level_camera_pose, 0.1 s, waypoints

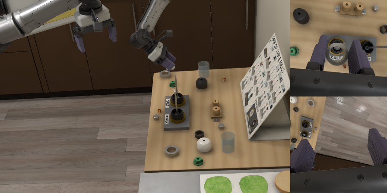R -222 664 1273, 0 100 0, -89 0 -45, 94. L -5 1063 1768, 70 71 -11, -16 0 -99, 38. Base. Camera 2127, -6 57 82, 99 11 0
R444666568500600500411500455094 L499766692570571489484500401038 B500500500

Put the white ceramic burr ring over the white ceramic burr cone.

L504766687570571489484500401028
